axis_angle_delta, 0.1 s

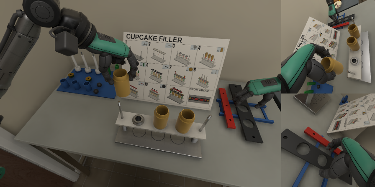R 549 -357 850, -1 0 -100, 2 100 0, 64, tips 15 7 125, 24 86 126, 6 86 125, -10 40 66, -22 39 59. L 403 132 1057, 1 0 -100, -57 82 -1, 40, tips 15 -19 124, 24 -75 125, 7 -75 125, -10 -42 56, -22 -42 51. Base. Head 11 43. Camera 124 15 1320, 65 14 -75, 19 -98 -2

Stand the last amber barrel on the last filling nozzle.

right position: 0.0 0.0 0.0; gripper: 6.4; thumb: 0.0 0.0 0.0; index: 0.0 0.0 0.0; middle: 0.0 0.0 0.0; ring: 0.0 0.0 0.0; little: 0.0 -0.1 0.0
left position: -2.3 -3.4 -0.6; rotation: -0.09 0.03 -1.00 5.5; gripper: 2.5; thumb: 0.2 -1.6 -0.3; index: -0.1 0.9 -0.2; middle: 0.0 0.8 -0.2; ring: 0.0 0.0 0.0; little: 0.1 0.0 0.0
base: 0.0 0.0 0.0
